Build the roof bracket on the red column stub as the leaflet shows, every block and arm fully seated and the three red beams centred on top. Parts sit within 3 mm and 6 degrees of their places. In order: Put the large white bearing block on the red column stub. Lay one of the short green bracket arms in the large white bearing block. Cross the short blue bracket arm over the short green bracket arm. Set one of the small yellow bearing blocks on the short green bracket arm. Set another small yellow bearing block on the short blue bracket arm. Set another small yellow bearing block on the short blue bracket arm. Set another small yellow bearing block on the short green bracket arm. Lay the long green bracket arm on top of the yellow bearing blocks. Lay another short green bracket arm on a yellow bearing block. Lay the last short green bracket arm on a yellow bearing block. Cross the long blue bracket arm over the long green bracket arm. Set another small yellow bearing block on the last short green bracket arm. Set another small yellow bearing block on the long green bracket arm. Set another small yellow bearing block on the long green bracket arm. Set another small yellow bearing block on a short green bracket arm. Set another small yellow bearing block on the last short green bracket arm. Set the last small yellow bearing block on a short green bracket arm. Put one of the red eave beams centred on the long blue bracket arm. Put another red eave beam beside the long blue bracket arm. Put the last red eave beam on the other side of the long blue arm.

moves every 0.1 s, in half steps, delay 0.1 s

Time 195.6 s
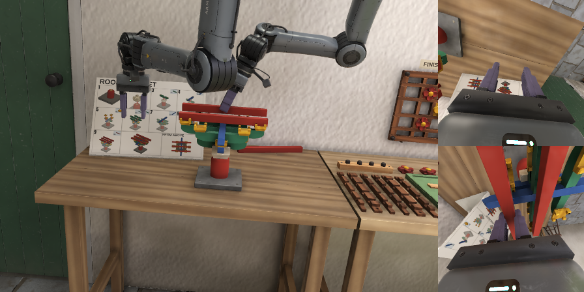C518 R506566559463593502495500400019e607511574 L437572539500600500400500495049e495523470

R500508500
R500510500
R500510500
R498510499
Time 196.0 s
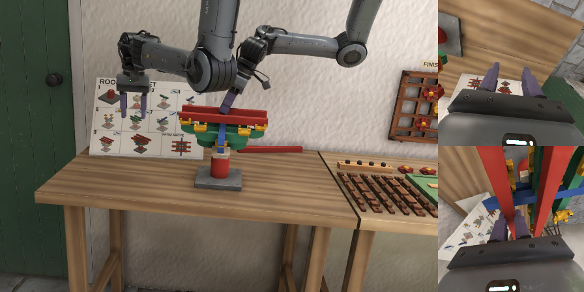C518 R506568559463593502495500400019e607511574 L437572539500600500400500495049e495523470

R499510497
R500506500
R502502501
hold
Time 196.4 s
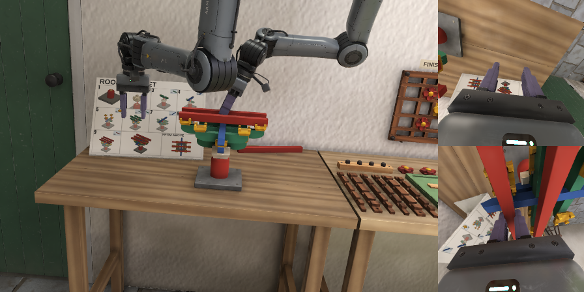C518 R506570559463593502495500400019e608511574 L437572539500600500400500495049e495523469

hold
R500500500500500500516
hold
hold
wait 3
